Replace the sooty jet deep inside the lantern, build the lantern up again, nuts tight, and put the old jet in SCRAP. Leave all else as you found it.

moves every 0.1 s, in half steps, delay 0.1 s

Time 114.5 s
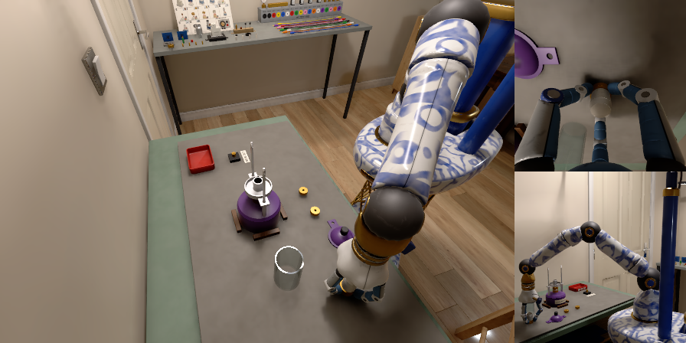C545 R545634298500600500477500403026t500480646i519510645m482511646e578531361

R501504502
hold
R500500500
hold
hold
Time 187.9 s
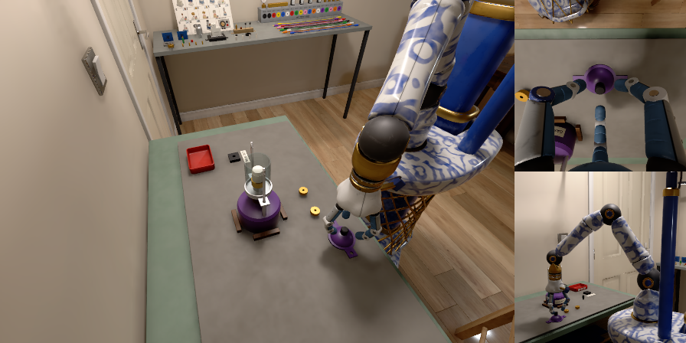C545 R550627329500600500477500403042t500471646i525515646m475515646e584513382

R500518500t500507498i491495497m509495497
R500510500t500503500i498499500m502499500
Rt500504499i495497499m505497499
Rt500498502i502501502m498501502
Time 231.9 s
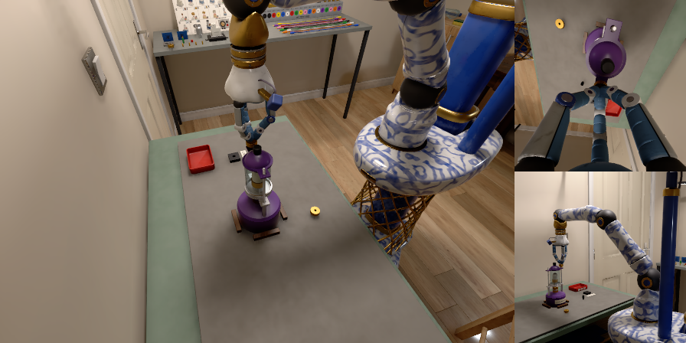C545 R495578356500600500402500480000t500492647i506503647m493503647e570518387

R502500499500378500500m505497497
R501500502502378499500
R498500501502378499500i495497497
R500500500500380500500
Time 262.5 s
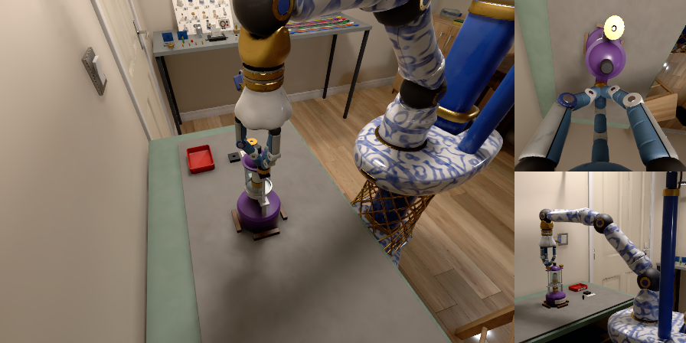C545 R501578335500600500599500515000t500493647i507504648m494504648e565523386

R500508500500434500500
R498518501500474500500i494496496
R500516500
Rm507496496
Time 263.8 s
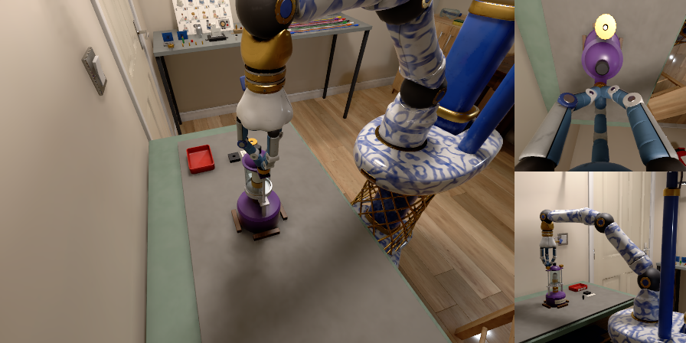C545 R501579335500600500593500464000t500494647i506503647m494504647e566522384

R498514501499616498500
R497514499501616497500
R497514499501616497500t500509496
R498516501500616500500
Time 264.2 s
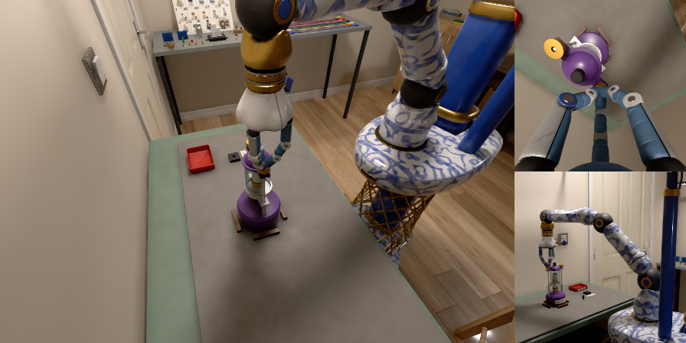C545 R501579335500600499537500407000t500494647i506504647m495504647e568522382

R498514501500616500500
R497514499501616497500
R497516499499616498500
R498516501499616498500
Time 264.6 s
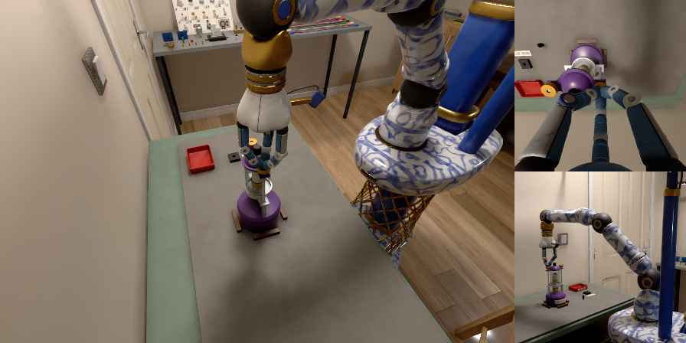C545 R501579335500600500456500410000t500494647i506504647m495504647e570522380

R498514501499616498500
R496514502501616497500
R498514501499616498500
R498514501499616498500
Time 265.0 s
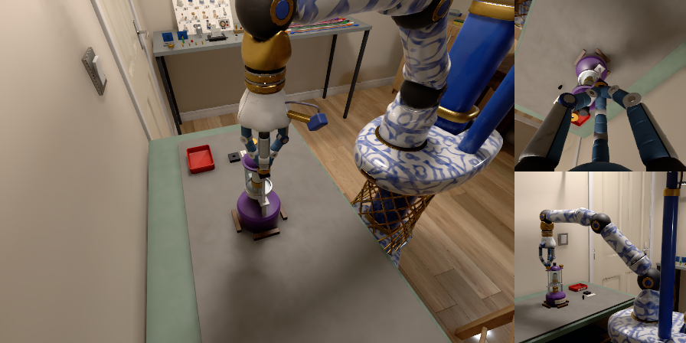C545 R501579335500600500404500472000t500494647i507504647m495504647e571523377

R498514501500616500500
R498516501502616499500
R498514501501616497500
R496514502499616498500
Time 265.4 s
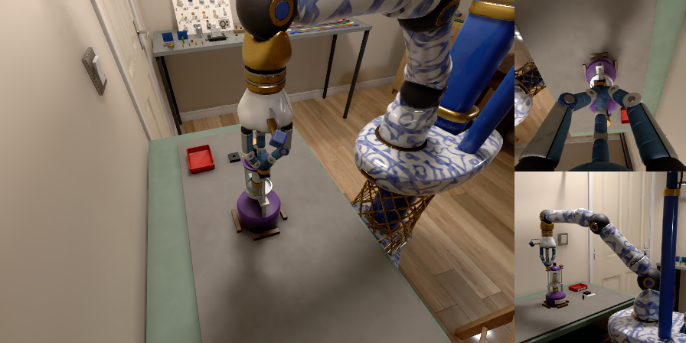C545 R501579335500600500415500552000t500494647i507504647m495504647e572524374

R498514501500616500500
R499514503500616500500
R498514501499616498500
R498514501499616498500
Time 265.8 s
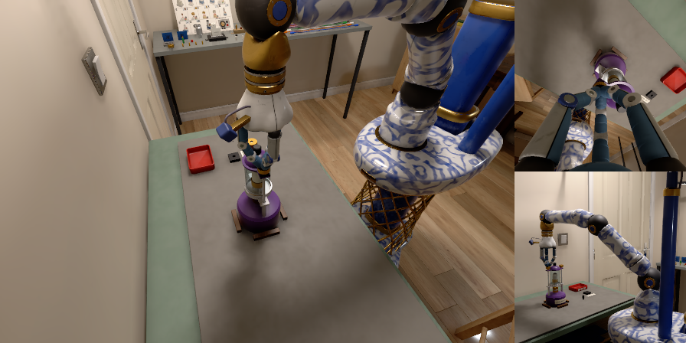C545 R501579335499600499481501598000t500494647i507503647m495504647e574524372

R498514501501616497500
R498514501501612497500m511493494
R498514501502574499500m510493494
R498514501502532499500m511493494
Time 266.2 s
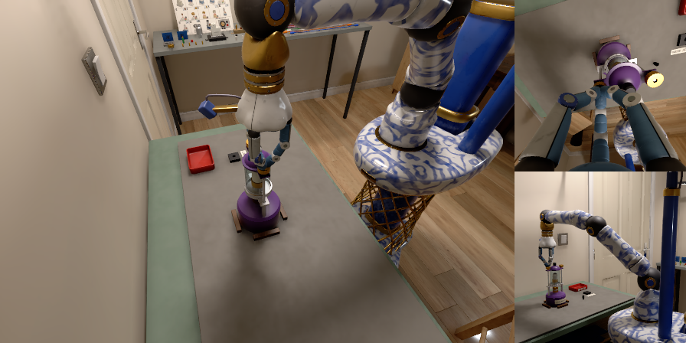C545 R501579335500600499556501583000t500494647i507503647m495504647e574526370

hold
hold
R498498501500500500500
R498494501502492499500
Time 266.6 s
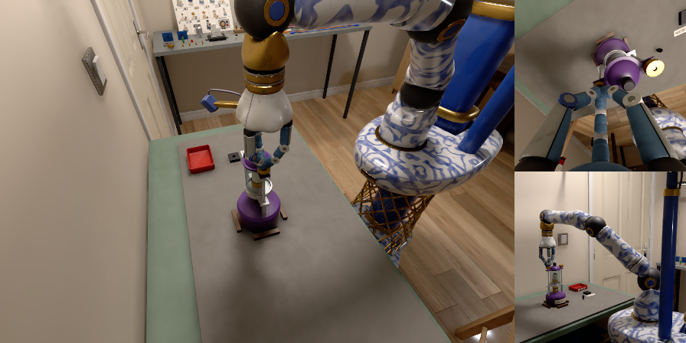C545 R501579335500600500561500579000t500494647i507503647m495504647e574526370

R500494500502452499500t500508496i490494494m510493494
R503498501501408502500i491494495m510494494
R501500502500384500500
R500498500500378500500
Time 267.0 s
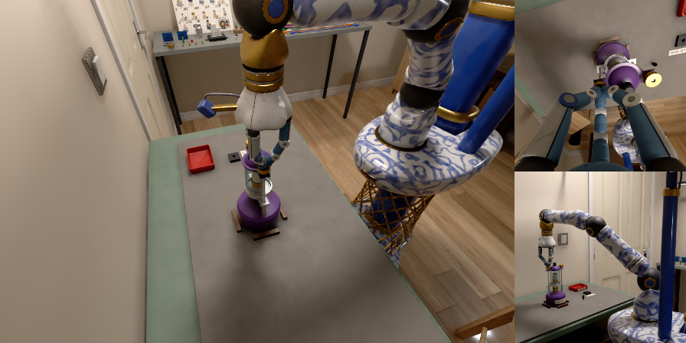C545 R501579335500600500520500598000t500494648i507504648m494504648e573525372

R497498499500378500500m509494494
R500500500500378500500
R500500500501378502500t500506497i493496496m506495496
R500500500501378502500t500505498i494497497m506496497
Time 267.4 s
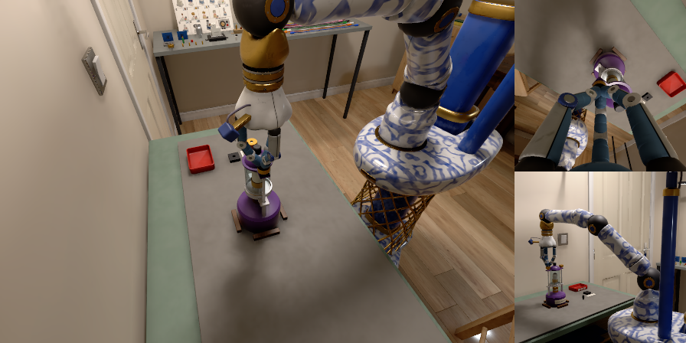C545 R501579335500600500436500577000t500494648i507504648m494504648e572524375

R502498499500380500500
R500500500502380499500
R500500500502378499500t500504497i495497497m505497497
R500500500500378500500
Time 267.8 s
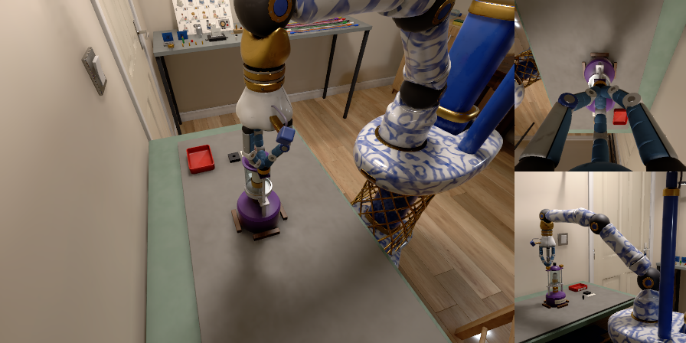C545 R501578335500600500400500498000t500493648i507504648m494504648e570523378

R501500502500378500500
R501500502500378500500t500505497i494497496m507496496
R500500500501378502500
R500500500501378502500
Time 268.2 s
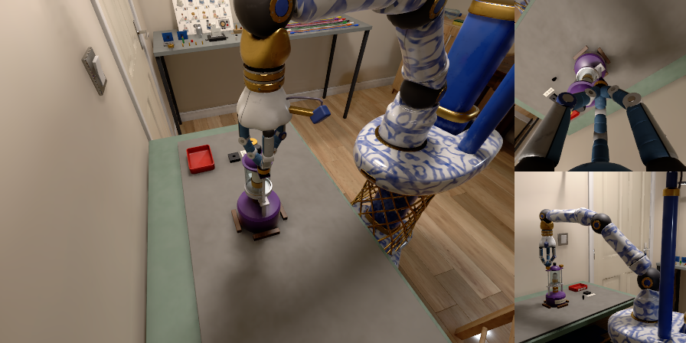C545 R501579335500600500439500421000t500493647i507504647m494504648e569522381

R502498499502378499500
R500500500502378499500t500505498
R498500501501378502500
R500500500501380502500
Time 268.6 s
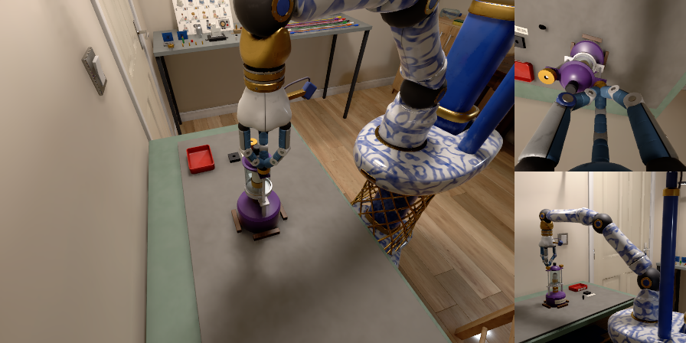C545 R501579335500600500524500403000t500493647i507504647m494504648e567522384

R502498499502380499500m506497496
R500500500502378499500
R500500500500378500500
R500500500501380502500m506497497
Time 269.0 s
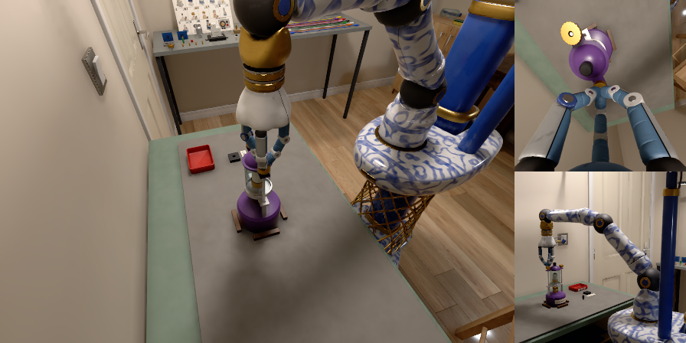C545 R501578335500600500591500458000t500493647i507504647m494504647e565523386

R500500500501380502500
R500502500500386500500
R500508500500428500500e499500503
R500514500500472500500
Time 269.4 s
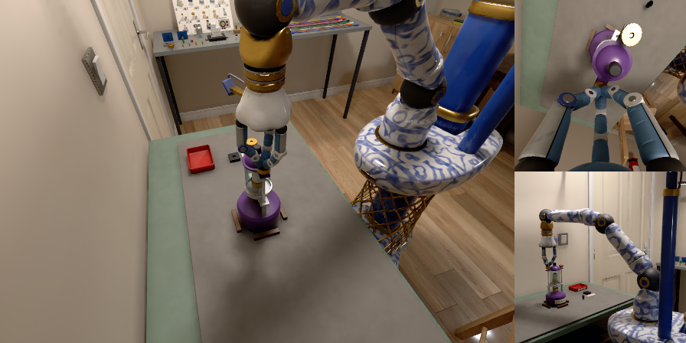C545 R501579335500600500592500539000t500493647i507504647m494505647e563523388

R502512499i495496497
R500514500500510500500t500504497
R500514500502552499500t500507496i491495495m509495495
R500514500501596497500t500508496i490494495m510494495
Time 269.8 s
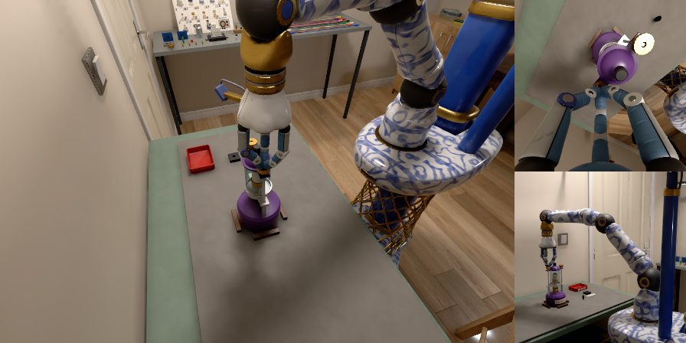C545 R501579335499600500593501538000t500493647i507503647m494504647e564523387

R497514499499618498500t500509496m510494495
R497514499499624498500
R498514501499626498500i489495494m510494494
R498514501500626500500t500509496
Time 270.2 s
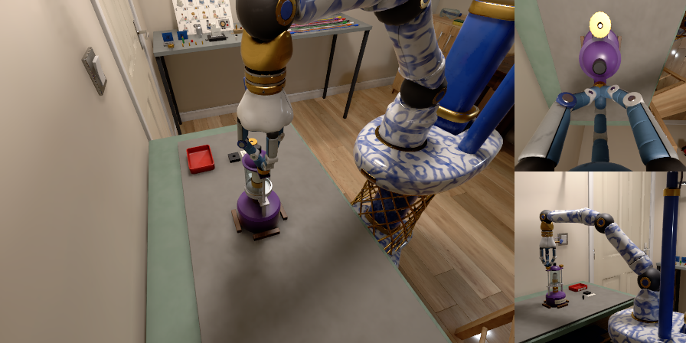C545 R501579335500600499590500457000t500493647i507503647m495504647e566522385

R498514501502624499500m511493494
R500514500501624497500t500509496m511493494
R500514500499624498500
R500514500499624498500
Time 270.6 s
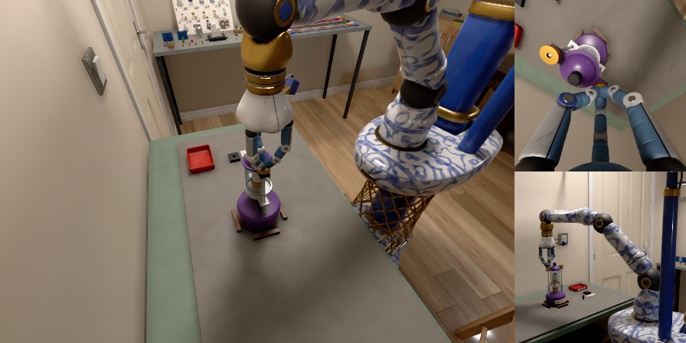C545 R501580335500600500522500403000t500494647i507503647m495504647e568522382

R500514500499624498500
R500514500499626498500
R500514500499626498500
R500514500499624498500
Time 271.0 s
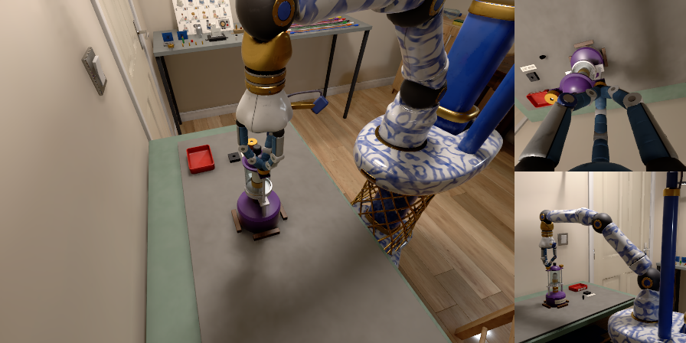C545 R501580335499600500438499422000t500494647i507504647m495504647e570522380

R500514500499624498500
R499514498499626498500
R499514498499626498500
R500514500499624498500
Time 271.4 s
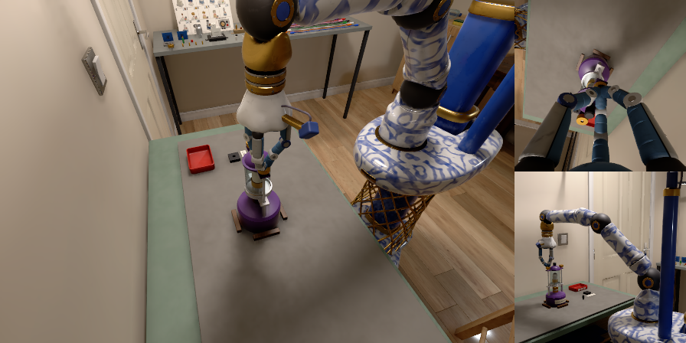C545 R501580335499600500400499500000t500494647i507504647m495504647e571523377

R500514500499624498500
R499514498499624498500
R499514498499624498500e511506478
R499514498499624498500e513506477
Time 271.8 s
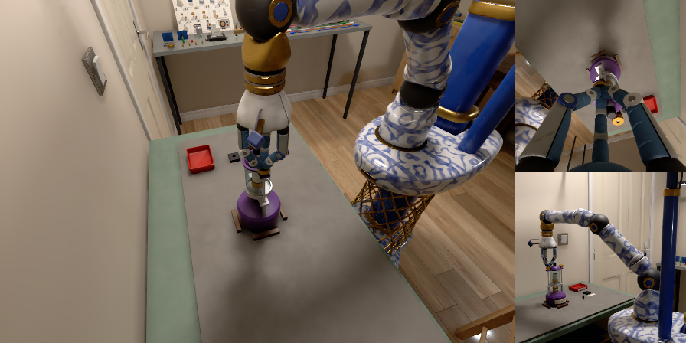C545 R501580335500600500437500578000t500494647i507504647m495504647e573524374

R499514498499626498500e510506481
R499514498499626498500e509508484
R499516498500624500500
R499516498502616499500
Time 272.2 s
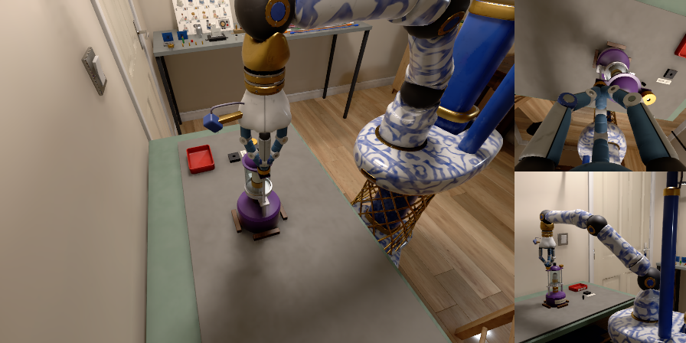C545 R501580335500600499522501598000t500494647i507503647m495504647e575525370

R499514498502576499500
hold
R500514500500506500500
hold
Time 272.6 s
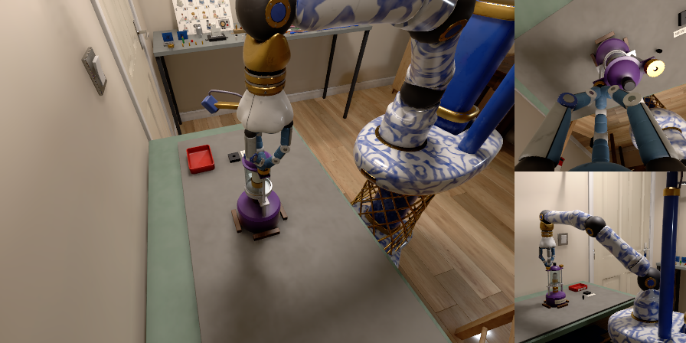C545 R501580335499600500561500579000t500494647i507503647m495504647e575525369

hold
R497504499
R497496499501494497500
R500494500502452499500i489494494
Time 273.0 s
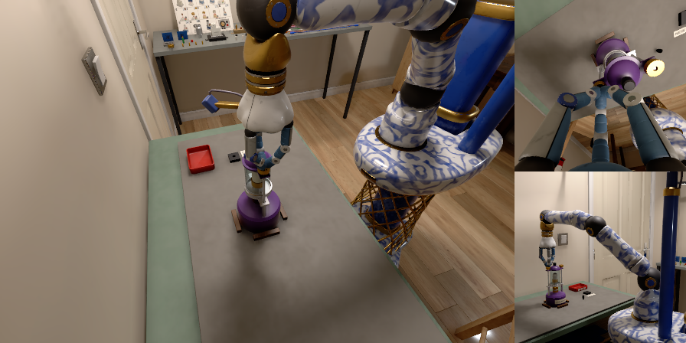C545 R501579335500600500561500580000t500494647i507504647m495504647e574526369

R502496499500408500500
R500498500500384500500
R498498501500378500500
R500498500501378502500
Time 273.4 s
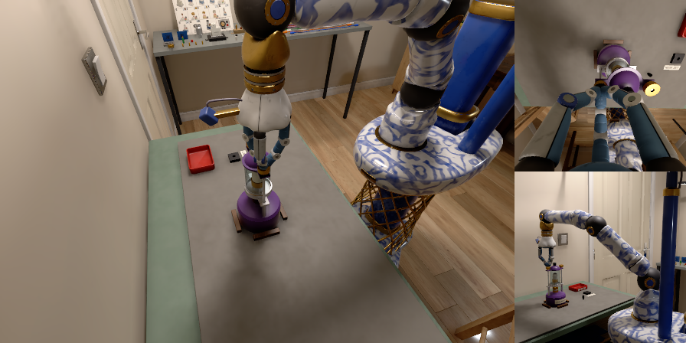C545 R501579335500600500498500600000t500494647i507504647m495504648e573525372

R501500502501380502500
R501500502500380500500t500506497i493496496m507495496
R500500500500378500500t500506498i493496497
R500500500500378500500t500505498i494497497m506496497
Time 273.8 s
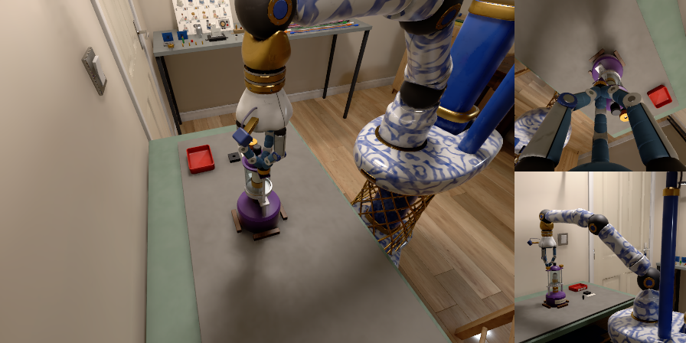C545 R501579335500600500421500561000t500493647i507504647m494504648e572523375

R500500500502378499500t500505497m506496496
R498500501502378499500t500504497i494497497m505497497
R498500501500380500500t500505497m506496496
R500500500500380500500i494497496
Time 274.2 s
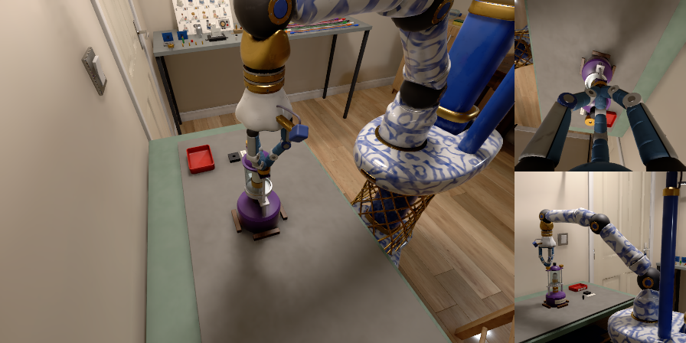C545 R501579335500600500403500476000t500493647i507504648m494504648e570523378

R500500500501378502500
R500500500501378502500
R502498499500378500500
R500498500502378499500
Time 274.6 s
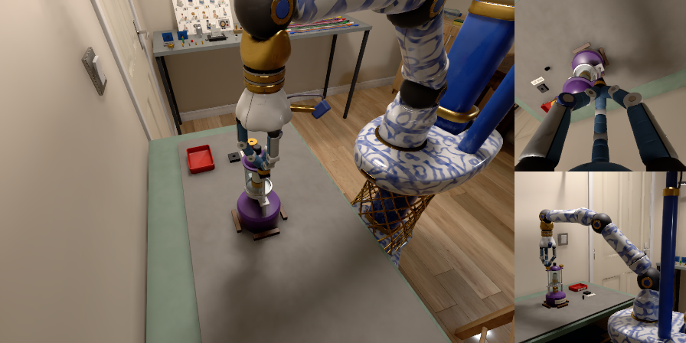C545 R501579335500600500458500409000t500493647i507504647m494504647e568522381

R500500500503378501500
R500500500501378502500
R501500502500378500500m506497497e497500506
R501500502502378499500
